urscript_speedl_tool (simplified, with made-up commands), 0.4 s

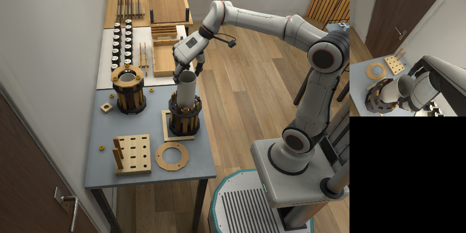R 53 789 872, -6 100 6, -87 -2 -50, 52, tips 21 15 176, 21 114 178, 9 64 89, -15 61 79, -31 60 72. Base. Camera 1950, 0 77 64, 100 0 0

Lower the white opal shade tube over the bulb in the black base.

speedl(in_tool([0.001, 0.006, 0.033, 0.00, 0.00, 0.00]), a=5)
rq_move(186)
set_thumb([0.000, 0.000, 0.000])
set_index([0.000, 0.000, 0.000])
set_middle([0.000, 0.000, 0.000])
set_ring([0.000, 0.000, 0.000])
set_little([0.000, 0.000, 0.000])
set_base([0.000, 0.000, 0.000])
